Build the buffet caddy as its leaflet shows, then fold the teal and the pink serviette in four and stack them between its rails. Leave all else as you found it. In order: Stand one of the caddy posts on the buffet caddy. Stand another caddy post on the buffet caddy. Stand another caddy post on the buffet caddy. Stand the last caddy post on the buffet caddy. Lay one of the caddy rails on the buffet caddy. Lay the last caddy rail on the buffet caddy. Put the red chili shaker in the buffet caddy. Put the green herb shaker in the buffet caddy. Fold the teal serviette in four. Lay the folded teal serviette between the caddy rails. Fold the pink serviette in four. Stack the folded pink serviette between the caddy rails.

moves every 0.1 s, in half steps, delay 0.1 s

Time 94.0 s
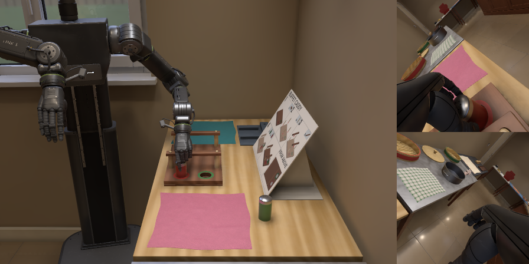C522 R407593483500600500518500402081t513490603i518589604m503590605r489590602l476588586e330531523 L480659557500600497498503600031t512490605i512431606m506462554r491465548l481465544e472606655

L498496501m500500505r500501506
L498482501l500500502
L498464501t500504500i500497500m500501503l500500502
L500440500498496501500t500505500i500496500r500500502
L506422495495490504500
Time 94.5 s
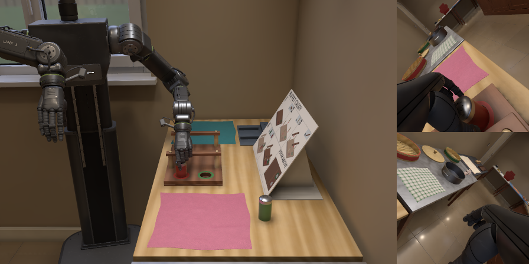C522 R407593483500600500518500402081t513490603i518589604m503590605r489590602l476588586e330531523 L480657557500600496498504600035t512493605i512428606m506463561r491466554l482467549e473606656

L532420473491472508500
L559430449485456513500
L588448427482442518500
L603464414479434521500
L610478407477432522500
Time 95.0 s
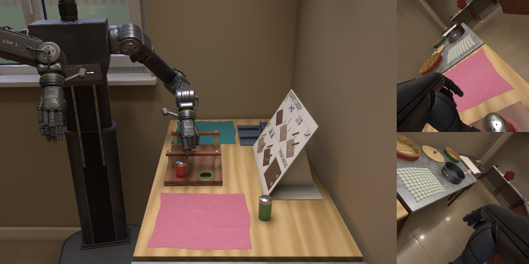C522 R407593483500600500518500402081t513490603i518589604m503590605r489590602l476588586e330531523 L488643550495599490478509597041t512497605i512425606m506463562r491466556l482467550e474608651

L611486405476430521500
L611490405477430520500
L611492405477428520500
L609492403477428520500
L609494403476428518500
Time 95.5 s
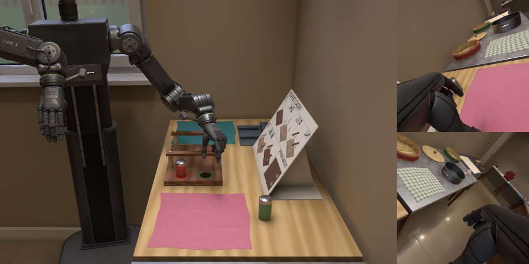C522 R407593483500600500518500402081t513490603i518589604m503590605r489590602l476588586e330531523 L510640531489595471435515574041t512497605i512425606m506463562r491466556l482467550e472618629

L609496403476430518500
L608498404476430518500
L605502407479432518500
L596508412480434517500
L581518422482442516500
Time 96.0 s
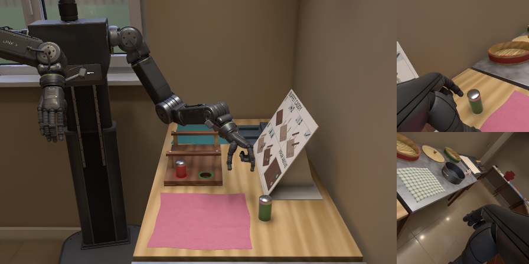C522 R407593483500600500518500402081t513490603i518589604m503590605r489590602l476588586e330531523 L535639509495587451405510528041t512497605i512425606m506463562r491466556l482467550e470618594

L566526435484450512500
L543532455488464508500
L525534473493474504500
L509526489497484503500
hold
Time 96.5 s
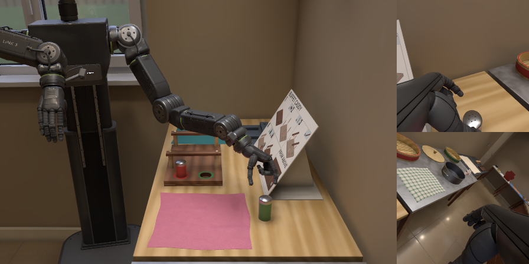C522 R407593483500600500518500402081t513490603i518589604m503590605r489590602l476588586e330531523 L547644498503582443400504501041t512497605i512425606m506463562r491466556l482467550e470611580

hold
hold
hold
L497510497t500499500i500501500
L498524494t501498500i501502500
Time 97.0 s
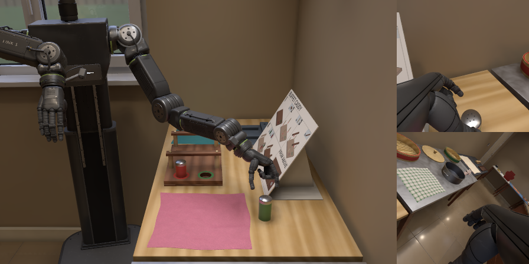C522 R407593483500600500518500402081t513490603i518589604m503590605r489590602l476588586e330531523 L547647498504582443400503497041t512497605i512425606m506463562r491466556l482467550e470610578

L498540491499502498500t501493500i501507500m500500499r500500498l501500499
L498548491t500501500i500499500m500500501r501500500l501500500
L499550496t500495500i500505500m499500500r500500499
L499546498t500501500i500498500m500500501r500500501
L498538501
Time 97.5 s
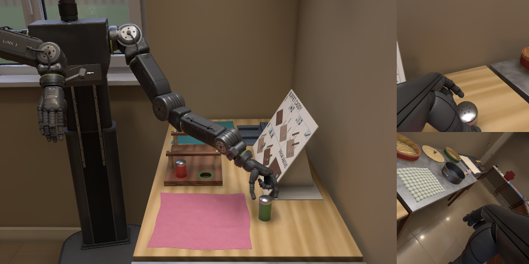C522 R407593483500600500518500402081t513490603i518589604m503590605r489590602l476588586e330531523 L548655496504582442400504498035t513493605i513429606m505463562r492466555l482467550e471608576

L497528503t500500499i500501500
L497516503t500497500
Lt500496500
Lt500495500i500503499
Lt500496500i500504500
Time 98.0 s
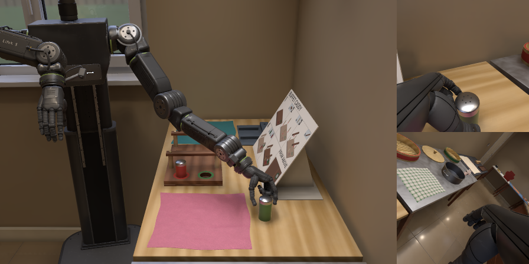C522 R407592483500600500518500402081t513490603i518589604m503590605r489590602l476588586e330531523 L548660496504582442400504498031t513491605i513430606m506463562r492466556l482467550e472605574

Lt500496500i500505500
Lt500496500i500505500
Lt500496500i500505500
Lt500496500i500505500
Lt500498500i500503500
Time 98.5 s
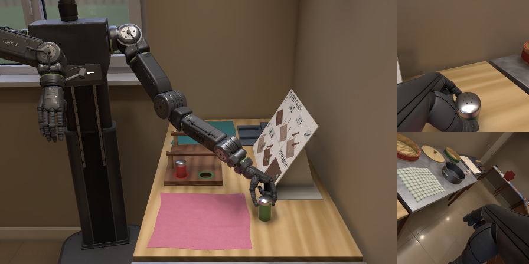C522 R407593483500600500518500402081t513490603i518589604m503590605r489590602l476588586e330531523 L548661496504582442400504498024t513486605i513436606m506463562r492466556l482467550e472605574

Lt500493499i501508499m500500498r500500499l500500499
Lt500487497i501514497m500500497r500500497l500500498
L497494503t501485497i502515497
L497482503t501484497i502517496m500500497l501500498
L495468507m500500497r500500498l501500498
L486454520500504500500r500500498
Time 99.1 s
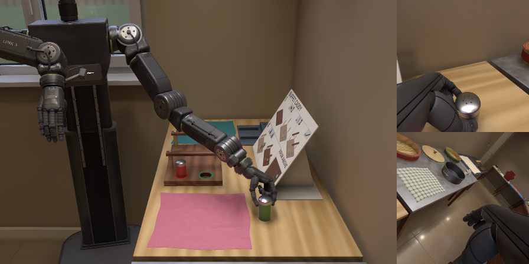C522 R407593483500600500518500402081t513490603i518589604m503590605r489590602l476588586e330531523 L548660496504582442400504498021t513485604i513438605m506463559r492466553l482467548e472605574

L473446539500508500500m500500497r500500498l500500498
L454446563500514500500
L437452586500518500500m500500497r500500498l500500498
L421460608500522500500
L412468621500524500500e458562644
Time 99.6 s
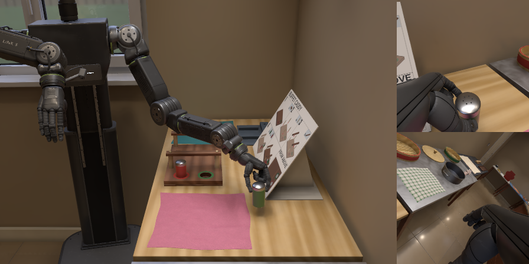C522 R407593483500600500518500402081t513490603i518589604m503590605r489590602l476588586e330531523 L542651504501582443400504503021t513485604i513438605m506463555r492467550l482467545e466616586

L407476628500524500500t502484497m500499499r500499498l500499499e458550653
L405482629500524500500e459534654
L405486629500524500500
L407486628498524501500
L410492622498524501500
